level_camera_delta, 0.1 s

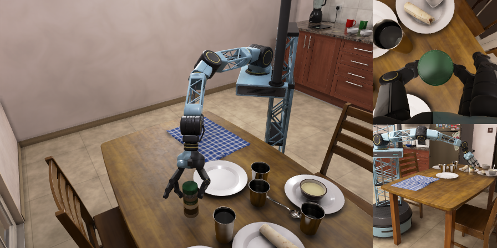R -24 817 853, -6 86 -51, -100 -1 10, 56, tips 0 -41 176, 30 97 176, 0 39 178, -30 102 174. Camera 968, -2 50 87, 100 5 0

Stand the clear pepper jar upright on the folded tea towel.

R504469524500500500485t500520495i500500500m500470491r500506496
